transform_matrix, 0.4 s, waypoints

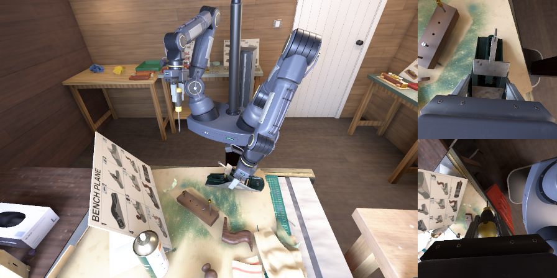R 299 -139 317, 24 6 -97, -96 14 -23, 32. L 419 174 59, 4 -39 -92, -99 -11 0, 70. Base. Camera 939 345 670, -71 -38 -59, -44 90 -5
right matrix: -0.126 -0.962 0.243 0.299 -0.988 0.145 0.061 -0.139 -0.094 -0.232 -0.968 0.317; gripper: 0.032
left matrix: 0.097 -0.994 0.044 0.419 -0.917 -0.106 -0.385 0.174 0.388 -0.003 -0.922 0.059; gripper: 0.070
base: 0.000 0.000 0.000

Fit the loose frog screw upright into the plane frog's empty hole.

right matrix: -0.126 -0.962 0.244 0.299 -0.988 0.144 0.061 -0.140 -0.094 -0.233 -0.968 0.317; gripper: 0.000
left matrix: 0.093 -0.995 0.027 0.421 -0.969 -0.097 -0.228 0.152 0.230 -0.005 -0.973 0.084; gripper: 0.060
